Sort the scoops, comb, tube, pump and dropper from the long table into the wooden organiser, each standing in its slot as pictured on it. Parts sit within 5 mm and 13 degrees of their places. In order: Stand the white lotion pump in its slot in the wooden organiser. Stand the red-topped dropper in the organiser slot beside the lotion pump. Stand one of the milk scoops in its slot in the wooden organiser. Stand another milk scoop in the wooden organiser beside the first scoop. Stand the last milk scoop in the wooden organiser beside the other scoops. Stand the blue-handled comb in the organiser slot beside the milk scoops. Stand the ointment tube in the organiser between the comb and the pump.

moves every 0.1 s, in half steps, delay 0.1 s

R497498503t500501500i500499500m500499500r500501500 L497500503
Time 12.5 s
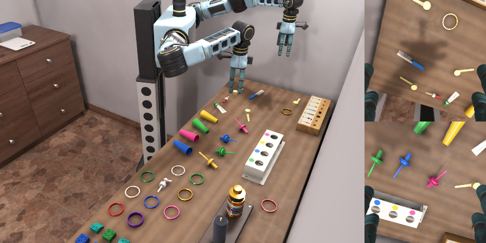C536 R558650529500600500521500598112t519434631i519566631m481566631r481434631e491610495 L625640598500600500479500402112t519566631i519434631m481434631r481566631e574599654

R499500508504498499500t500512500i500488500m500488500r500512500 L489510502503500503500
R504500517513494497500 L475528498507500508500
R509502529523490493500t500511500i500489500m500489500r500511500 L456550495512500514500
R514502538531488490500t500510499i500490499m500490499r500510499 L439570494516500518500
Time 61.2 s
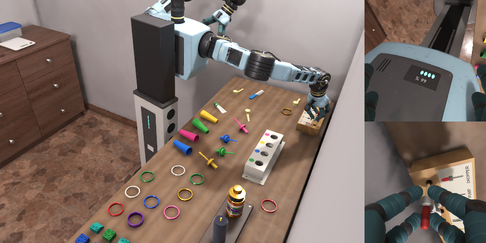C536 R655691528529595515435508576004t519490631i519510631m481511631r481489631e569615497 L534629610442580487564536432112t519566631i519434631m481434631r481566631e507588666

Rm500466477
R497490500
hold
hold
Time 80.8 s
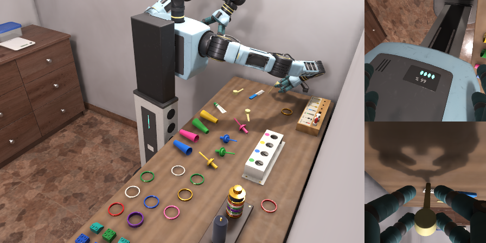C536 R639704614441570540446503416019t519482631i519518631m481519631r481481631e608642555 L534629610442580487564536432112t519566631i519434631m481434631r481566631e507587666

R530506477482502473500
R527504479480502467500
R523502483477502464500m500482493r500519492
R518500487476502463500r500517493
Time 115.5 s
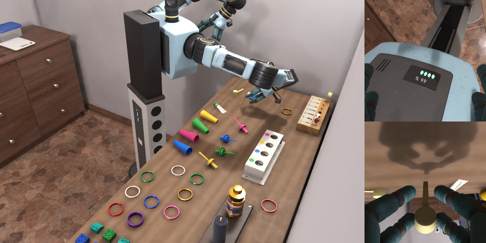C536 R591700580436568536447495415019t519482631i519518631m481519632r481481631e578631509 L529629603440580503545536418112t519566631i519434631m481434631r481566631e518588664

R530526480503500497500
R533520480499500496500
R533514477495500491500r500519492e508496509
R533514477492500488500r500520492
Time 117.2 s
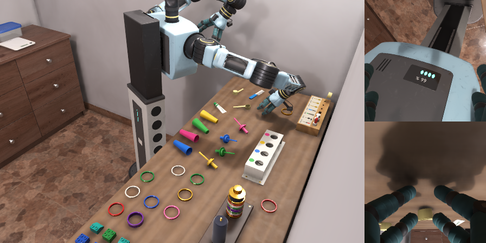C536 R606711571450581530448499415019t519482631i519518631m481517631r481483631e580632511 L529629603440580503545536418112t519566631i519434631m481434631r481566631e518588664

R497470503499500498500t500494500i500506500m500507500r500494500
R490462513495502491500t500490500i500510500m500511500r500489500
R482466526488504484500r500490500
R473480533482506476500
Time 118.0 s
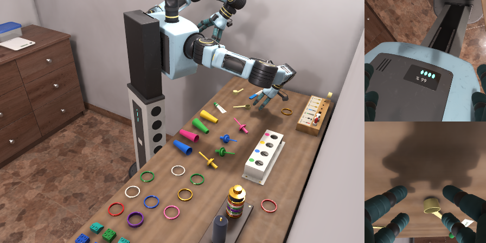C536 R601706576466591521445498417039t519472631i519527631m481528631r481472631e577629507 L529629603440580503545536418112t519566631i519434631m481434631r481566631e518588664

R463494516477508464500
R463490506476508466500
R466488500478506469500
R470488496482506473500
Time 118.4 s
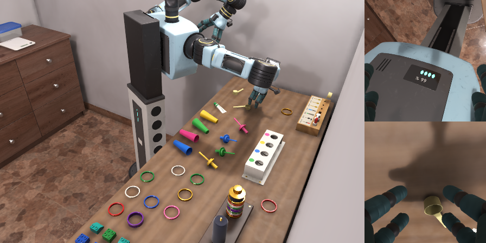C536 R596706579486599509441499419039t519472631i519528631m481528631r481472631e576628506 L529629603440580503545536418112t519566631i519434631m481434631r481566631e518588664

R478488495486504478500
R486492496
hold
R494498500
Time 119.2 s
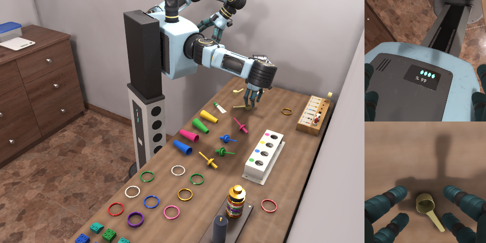C536 R592704578500600500439500421039t519472631i519528631m481528631r481472631e576628506 L529629603440580503545536418112t519566631i519434631m481434631r481566631e518588664

R497524503497496500500
R497540503
R497548503e514506517
R498544501e512504514
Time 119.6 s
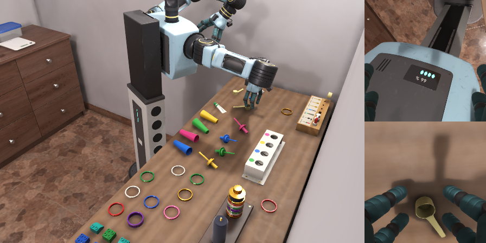C536 R592708578500600499440499420039t519472631i519528631m481528631r481472631e577629507 L529629603440580503545536418112t519566631i519434631m481434631r481566631e518588664

R498532501
R497520500
hold
hold
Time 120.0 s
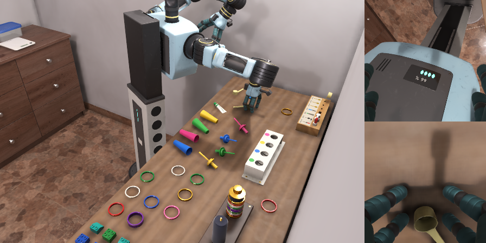C536 R592714578500600499440499420039t519472631i519528631m481528631r481472631e579629509 L529629603440580503545536418112t519566631i519434631m481434631r481566631e518588664

hold
Rt500505500i500495500m500490500r500510500
hold
Rt500505500i500495500m500495500r500505500
Rt500505500i500495500m500496500r500504500
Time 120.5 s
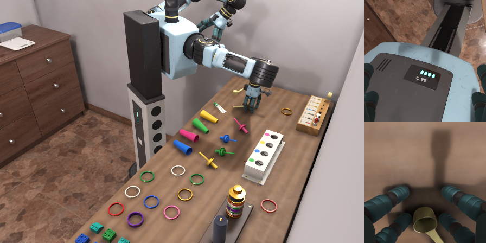C536 R592714578500600499440499420033t519476631i519525631m481522631r481478631e579629509 L529629603440580503545536418112t519566631i519434631m481434631r481566631e518588664

Rt500505500i500495500
Rt500501500i500499500m500499500
Rt500502499i500495498m500494498r500507498
Rt500504498i500492497m500490497r500510496
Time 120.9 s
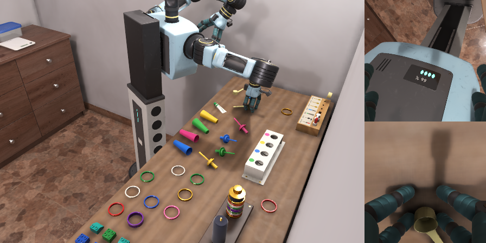C536 R592714578500600499440499420023t519481631i519520631m481520631r481480631e579629509 L529629603440580503545536418112t519566631i519434631m481434631r481566631e518588664

R498496501
R498492501t500505499i500493498m500489497r500511497
R498484501
R497474500i500498500
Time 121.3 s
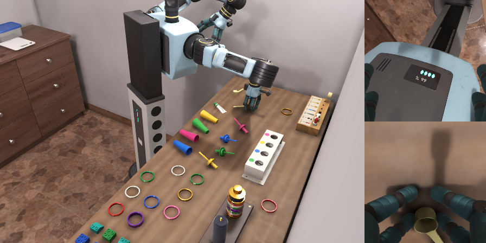C536 R592714578500600499440499420012t519485629i519513628m481519631r481481631e579629509 L529629603440580503545536418112t519566631i519434631m481434631r481566631e518588664

R497464500t500496502i500506503m500499500r500501500
R498454501
R498452501
R497456500m500498500r500503499
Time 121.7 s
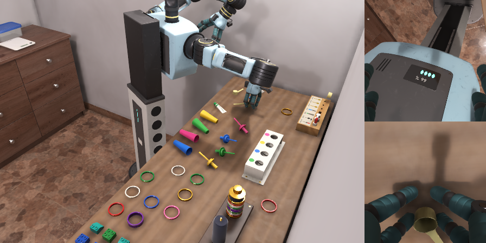C536 R592710578500600499440500420013t519484630i519513629m481519631r481481631e578628508 L529629603440580503545536418112t519566631i519434631m481434631r481566631e518588664

R497468500m500497500
R497482500
Rm500496499r500504499
hold
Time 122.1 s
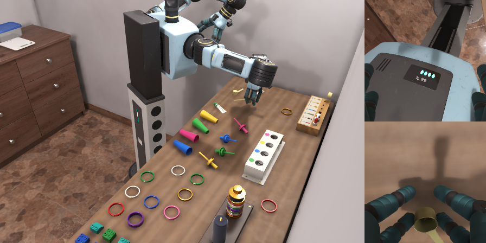C536 R592703578500600499440500420019t519482631i519517631m481520632r481480631e576627507 L529629603440580503545536418112t519566631i519434631m481434631r481566631e518588664

Rm500495499
Rr500505499
R498494501m500495499
R506478500500500497500
R516458500498502491500
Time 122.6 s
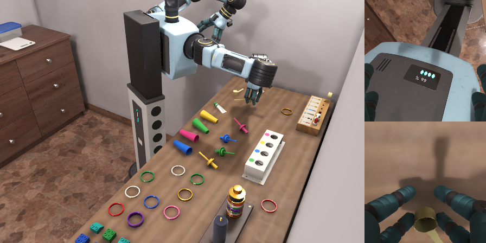C536 R592703578500600499440499420019t519482631i519517631m481519632r481480631e576627507 L529629603440580503545536418112t519566631i519434631m481434631r481566631e518588664

R543444498493504482500m500494498r500506498
R568440497488506471500
R588442495484508463500
R600446496482510458500m500494498r500507498
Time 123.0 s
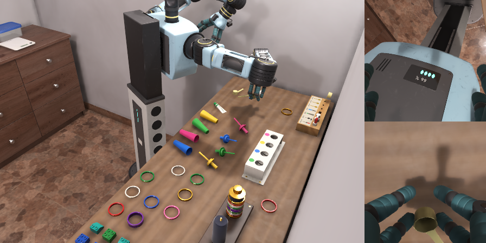C536 R599695578508600497439502421019t519482631i519517631m481519632r481481631e577626507 L529629603440580503545536418112t519566631i519434631m481434631r481566631e518588664

R604450495482510455500
R605454494482510455500m500493498e523484533
R607458492482510455500
R608462494481510453500r500508498
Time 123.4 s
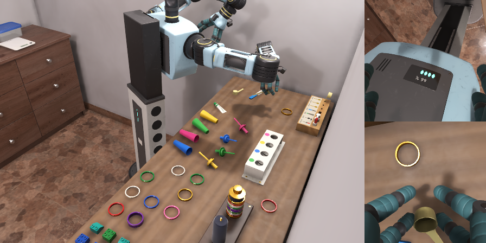C536 R616687577530594486436509423019t519482631i519517631m481519631r481481631e580624511 L530629603440580503545536418112t519566631i519434631m481434631r481566631e518588664

R608466494481510453500
R608468494482510452500
R608470494482510452500r500508498
R607474495482508452500m500492498
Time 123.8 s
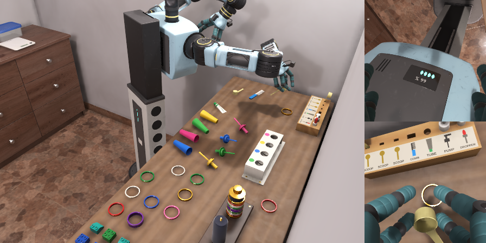C536 R635681575551582475435518426019t519482631i519517631m481519631r481481631e584622517 L529629603440580503545536418112t519566631i519434631m481434631r481566631e518588664

R607478495481508453500m500492497r500509497
R607480495481508453500e524500556
R608484494481510453500
R608486494482510452500
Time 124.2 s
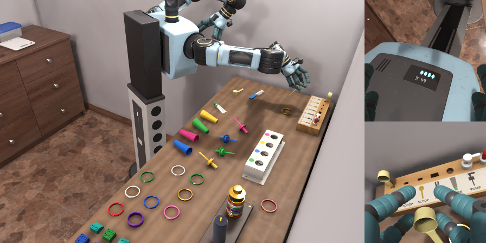C536 R653677574568564464437527427019t519482631i519517631m481519631r481481631e588623525 L529629603440580503545536418112t519566631i519434631m481434631r481566631e518588664

R608490494482508452500m500491497r500509497
R608496494482508455500
R603506494482508458500r500510497
R591514496485506461500
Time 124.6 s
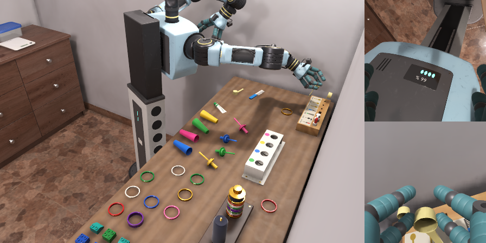C536 R672675573579541455441536428019t519482631i519517631m481519631r481481631e591625536 L529629603440580503545536418112t519566631i519434631m481434631r481566631e518588663

R561524498488504471500
R531532500
R510526499m500490498
hold
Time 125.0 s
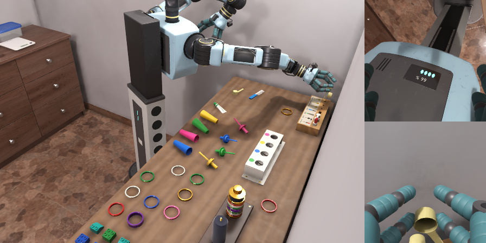C536 R684678573583523449444541427019t519482631i519517631m481519631r481481631e593631548 L530629603440580503545536418112t519566631i519434631m481434631r481566631e518588663

Rm500490497r500511496
hold
Rm500489497
hold
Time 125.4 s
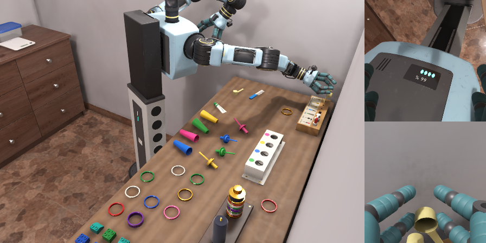C536 R685680572583522450445541427019t519482631i519517631m481519632r481481631e593633549 L529629603440580503545536418112t519566631i519434631m481434631r481566631e518588663

R497504500m500489496
R497512500e499504511
R497516500r500511496e501502520
R497518500m500489496e500504518
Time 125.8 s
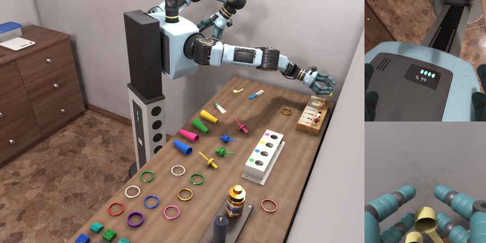C536 R685681572584522450445541427019t519482631i519517631m481519632r481481631e593633550 L529629603440580503545536418112t519566631i519434631m481434631r481566631e518588663

R499516498r500512496e501506520
R497516500
R497512500m500488496
hold
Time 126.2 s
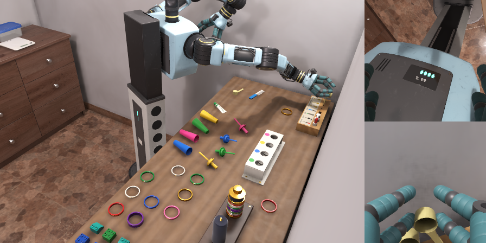C536 R685684572584522450445541427019t519482631i519517631m481519631r481481631e593634552 L529629603440580503545536418112t519566631i519434631m481434631r481566631e518588664

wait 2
Rr500513496
hold
R497500500
R496508498500502497500
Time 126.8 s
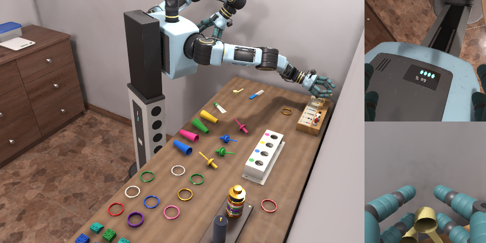C536 R685686572584522450445541427019t519482631i519517631m481519631r481481631e593634553 L529629603440580503545536418112t519566631i519434631m481434631r481566631e518588664

R496516498m500487495
R496526498
R497530500500502500500
R497528500r500514495
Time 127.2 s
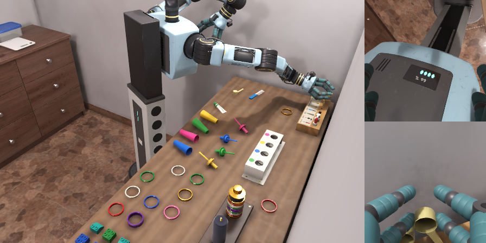C536 R685689572583521449445541428019t519482631i519517631m481518631r481481631e592636554 L529629603440580503545536418112t519566631i519434631m481434631r481566631e518588664

R496522501t500494500i500506500m500493496r500508496
Rt500491500i500509500m500498497r500504496
Rm500499497r500502497
Rm500500498r500501498
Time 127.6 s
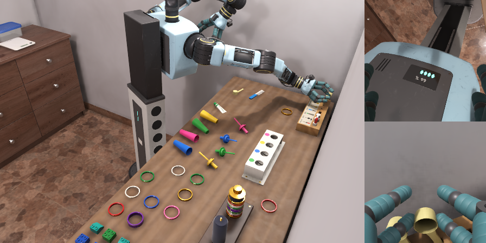C536 R685692572583522448444541428028t519477631i519521631m481519630r481481631e592639556 L529629603440580503545536418112t519566631i519434631m481434631r481566631e518588664

Ri500503500m500501499r500499499
Rm500502500r500498499
Rm500503501r500497500
Rm500504501r500496501
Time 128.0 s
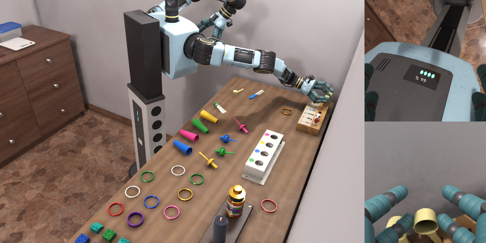C536 R685693572583522448444541428037t519473631i519527631m481521629r481479629e592639556 L529629603440580503545536418112t519566631i519434631m481434631r481566631e518588664

Rm500505502r500495502
Rr500495502
R497498500
hold
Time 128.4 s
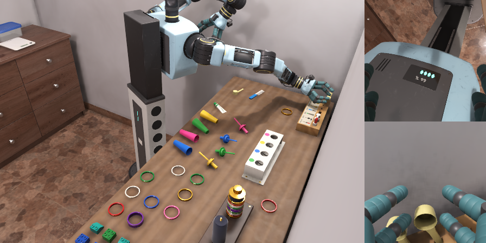C536 R685693572583522448444541428038t519473631i519527631m481526631r481475631e592639556 L529629603440580503545536418112t519566631i519434631m481434631r481566631e518588664

hold
hold
R490496506 L483500523498498501500
R482492510 L468502546
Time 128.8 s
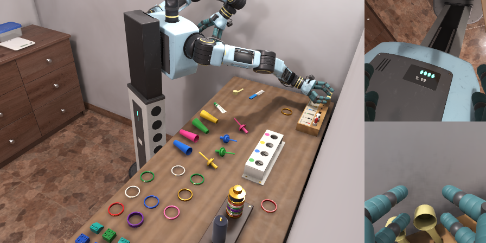C536 R685693572583522448444541428038t519473631i519527631m481526631r481473631e592639556 L529629603440580503545536418112t519566631i519434631m481434631r481566631e518588664

R470488518 L448506574498494504500
R462482520 L436512594497492505500
R452476515504504507500 L425520606498490507500
R446474507506508516500 L421526613498490507500e431514622
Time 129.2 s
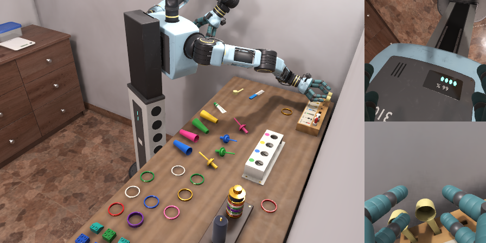C536 R680691574583522449444541428038t519473631i519527631m481526631r481473631e592637555 L522630614439579499547536419112t519566631i519434631m481434631r481566631e514587676

R436486497512514526500 L418536613499488508500e420520619
R430502489514518535500 L418546613501486507500
R422516486515522539500 L419558609501484507500
R419522485517522541500t500499500i500501500m500502500r500499500 L422568606502484506500
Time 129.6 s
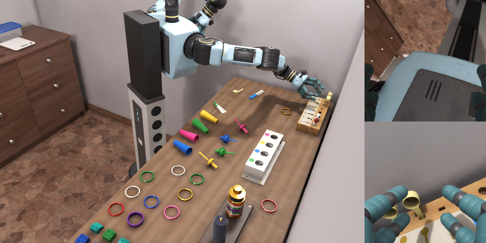C536 R670690574575537445434537435038t519473631i519527631m481526631r481473631e593632549 L509636632436577494551537422112t519566631i519434631m481434631r481566631e501590695

R413526488517524544500 L426582598504484505500
R409526489517524544500 L429592590507482502500e402554571
R403526491517522544500 L434602580508482501500e406558560
R401526493515522545500 L438610572510482499500e411558547
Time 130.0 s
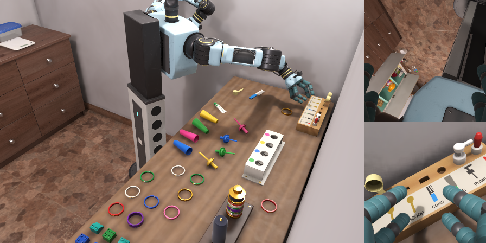C536 R656695572556557441419525447039t519472631i519527631m481528631r481473631e592631543 L497650648435575489558539429112t519566631i519434631m481434631r481566631e485599710

R397524496515522545500 L444620561511482498500e422562538
R395520498514524544500 L451626553515482495500e433562529
R395516501512522542500 L457630545516482494500e443560523
R402510503511520541500 L462634538516484491500e453556516
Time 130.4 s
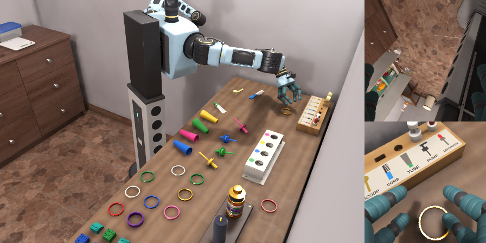C536 R639699571534573441409508458039t519472631i519528631m481528631r481473631e592631539 L489669658437576486566543438112t519566631i519434631m481434631r481566631e471609717

R416506504510518536500 L464636531518484490500e467552510
R432506503508514528500 L467638526516484488500e470558508
R457504502506510519500e498504494 L473640521518484487500e473576505
L476642515518486487500e479584503
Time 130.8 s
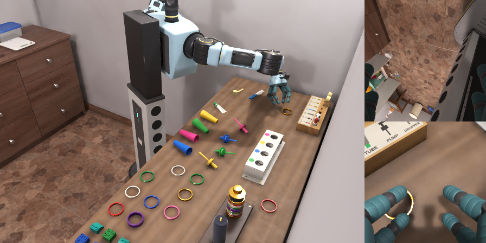C536 R626700572515581443406493466039t519472631i519528631m481528631r481473631e591631536 L483692663441580487573545449112t519566631i519434631m481434631r481566631e465619720

R490500501 L478642511520486486500e483584499
L479642510520486483500e489576494
L481642506520486483500e492576491
L483642504520486483500e502572487
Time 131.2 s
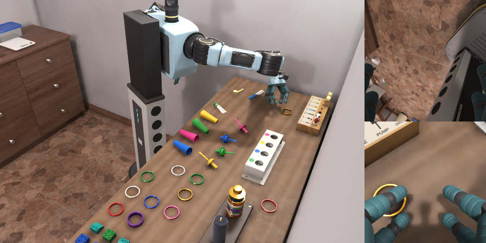C536 R624701572511582443406490468039t519472631i519528631m481528631r481473631e591632536 L480716665448585491580545460112t519566631i519434631m481434631r481566631e462632720

L486642502518486482500e510570484
L487642500518486482500e509574479
L489642499518488482500e510576475
L487642498518488482500
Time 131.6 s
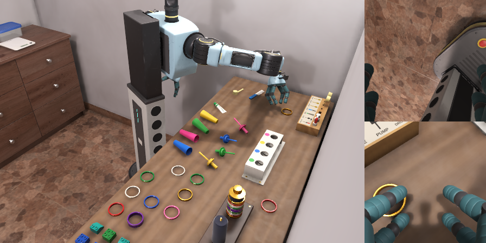C536 R624701572511582443406490468039t519472631i519528631m481528631r481473631e591632536 L478739666455589496586542471112t519566631i519434631m481434631r481566631e464644717

R499498498 L489642496517488480500
L489642496517486480500
L490642495517486480500
L490642495517486480500
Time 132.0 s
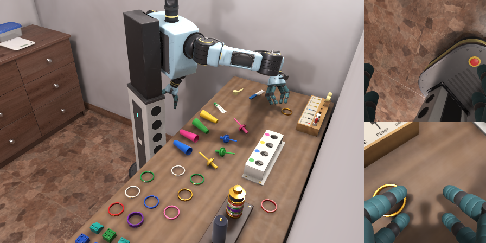C536 R624701572511582443406490468039t519472631i519528631m481528631r481473631e591632536 L477763666464593503591536481112t519566631i519434631m481434631r481566631e467657712

L489642494517488480500e517582438
L492642494516488479500e514582427
L492636494516488479500e509578421
L492624494514488480500e503574418
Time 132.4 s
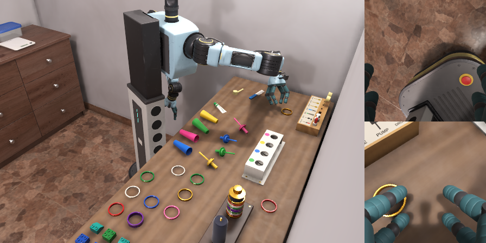C536 R624701572511582443406490468039t519472631i519528631m481528631r481473631e591632536 L475787665473596509596528491112t519566631i519434631m481434631r481566631e470671702

L493604495513490484500
L495580497510492487500
L497550497
hold
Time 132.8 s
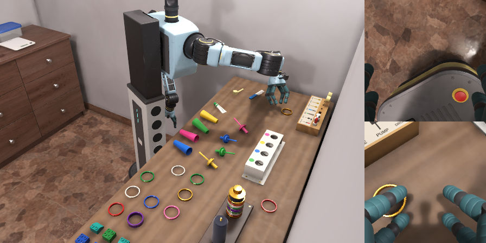C536 R624701572511582443406490468039t519472631i519528631m481528631r481473631e591632536 L475804665480597514598520498112t519566631i519434631m481434631r481566631e470682689

L500508500
hold
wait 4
R499500498 L500500500
hold
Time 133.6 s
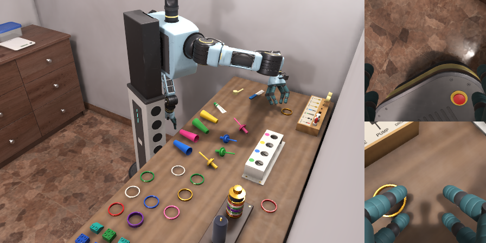C536 R624701572511581443406490468039t519472631i519528631m481528631r481473631e591632536 L475806665481597515598519499112t519566631i519434631m481434631r481566631e470684686

hold
L500500500
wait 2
B498499505
B493498518
B487495536
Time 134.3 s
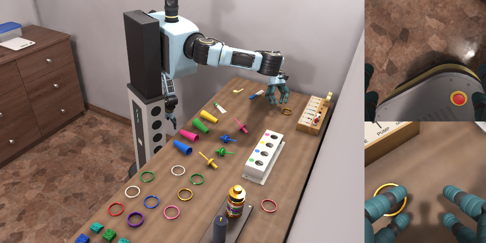C536 R624701572511581443406490468039t519472631i519528631m481528631r481473631e591632536 L474806664481597515598519499112t519566631i519434631m481434631r481566631e470684686

B481493551
B478491559
L499500498 B477492559
B480493552
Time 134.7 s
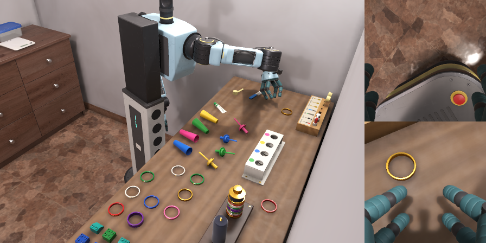C536 R620701588520581446412490453039t519472631i519528631m481528631r481473631e593632545 L458806655479597512597519515112t519566631i519434631m481434631r481566631e452684677

B485495539
B493497522
hold
hold
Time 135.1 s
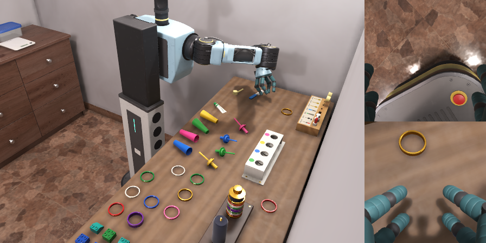C536 R616701597525581448417490445039t519472631i519528631m481528631r481473631e594632554 L448806648478597510595519524112t519566631i519434631m481434631r481566631e438684668

hold
hold
hold
hold
